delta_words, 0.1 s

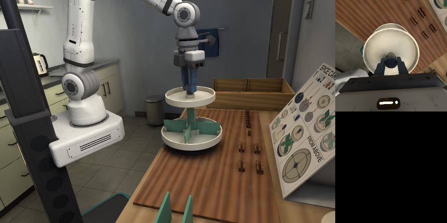R 59 199 691, 0 100 -1, 51 -1 -86, 32. Base. Camera 428, -3 38 93, 100 8 0

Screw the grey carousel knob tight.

R right 0 tipaway 1 tipleft 1 open 40 B500500500
